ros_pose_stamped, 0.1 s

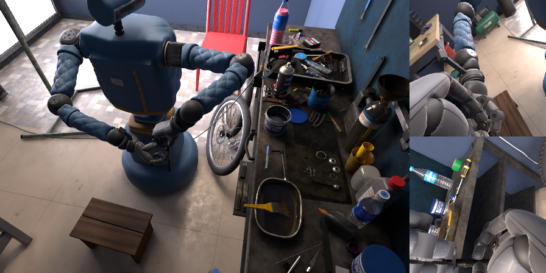R 504 311 85, -43 90 4, 81 40 -44, 0, tips 17 36 108, 24 52 109, 6 45 63, -14 43 56. L 503 307 137, 0 1 -100, -4 100 1, 7, tips 16 -34 123, 25 -60 125, 6 -56 122, -13 -40 59. Camera 1057 563 876, -63 -13 -76, -20 98 0
right_pose: {position: {x: 0.5038, y: 0.3109, z: 0.0849}, orientation: {x: -0.494, y: -0.488, z: -0.240, w: 0.679}}
right_gripper: {position: 0.0000}
right_thumb: {thumb_x: 0.0166, thumb_y: 0.0363, thumb_z: 0.1075}
right_index: {index_x: 0.0244, index_y: 0.0522, index_z: 0.1086}
right_middle: {middle_x: 0.0056, middle_y: 0.0450, middle_z: 0.0634}
right_ring: {ring_x: -0.0136, ring_y: 0.0430, ring_z: 0.0564}
left_pose: {position: {x: 0.5035, y: 0.3070, z: 0.1374}, orientation: {x: 0.020, y: -1.000, z: -0.003, w: 0.000}}
left_gripper: {position: 0.0071}
left_thumb: {thumb_x: 0.0156, thumb_y: -0.0344, thumb_z: 0.1227}
left_index: {index_x: 0.0247, index_y: -0.0603, index_z: 0.1252}
left_middle: {middle_x: 0.0056, middle_y: -0.0558, middle_z: 0.1223}
left_ring: {ring_x: -0.0133, ring_y: -0.0403, ring_z: 0.0588}

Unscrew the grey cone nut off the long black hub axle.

right_pose: {position: {x: 0.5041, y: 0.3110, z: 0.0852}, orientation: {x: -0.494, y: -0.487, z: -0.240, w: 0.679}}
right_thumb: {thumb_x: 0.0226, thumb_y: 0.0502, thumb_z: 0.1024}
right_index: {index_x: 0.0234, index_y: 0.0333, index_z: 0.0896}
right_ring: {ring_x: -0.0135, ring_y: 0.0431, ring_z: 0.0564}
left_pose: {position: {x: 0.5027, y: 0.3068, z: 0.1370}, orientation: {x: 0.213, y: -0.977, z: -0.001, w: -0.004}}
left_gripper: {position: 0.0000}
left_thumb: {thumb_x: 0.0196, thumb_y: -0.0384, thumb_z: 0.1217}
left_index: {index_x: 0.0242, index_y: -0.0543, index_z: 0.1232}
left_middle: {middle_x: 0.0056, middle_y: -0.0594, middle_z: 0.1229}
left_ring: {ring_x: -0.0133, ring_y: -0.0413, ring_z: 0.0576}
